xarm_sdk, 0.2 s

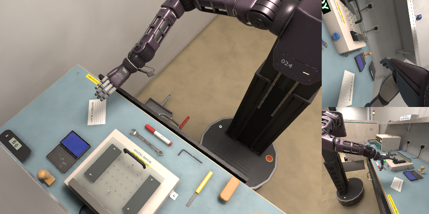R 460 -520 1045, 36 -47 -81, 93 19 31, 81, tips 12 -31 89, 18 110 90, 3 111 91, -11 111 88, -26 104 71. Camera 752 -8 1867, -37 -33 -87, -63 78 -2
arm.set_servo_cartesian([460.4, -520.4, 1045.4, 159.3, 30.4, 90.5])
arm.set_gripper_position(850)
arm.move_thumb(12.2, -30.7, 88.9)
arm.move_index(17.7, 110.1, 89.9)
arm.move_middle(3.2, 110.9, 90.9)
arm.move_ring(-10.7, 111.1, 88.0)
arm.move_little(-25.8, 103.9, 71.4)

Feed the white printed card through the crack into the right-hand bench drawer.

arm.set_servo_cartesian([438.5, -542.4, 1042.9, 162.6, 23.4, 81.0])
arm.move_thumb(12.2, -30.8, 88.8)
arm.move_middle(3.2, 111.2, 91.1)
arm.move_ring(-10.6, 111.2, 87.9)
arm.move_little(-26.3, 105.4, 69.2)
